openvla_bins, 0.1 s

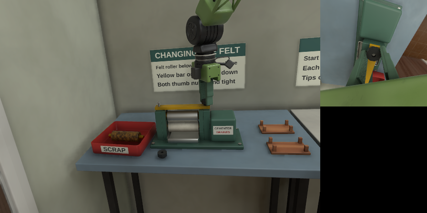R 158 -10 806, 9 94 33, 30 29 -91, 30. Base. Camera 411, -9 -94 -33

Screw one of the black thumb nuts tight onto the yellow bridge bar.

128 128 128 131 158 138 30 128 128 128
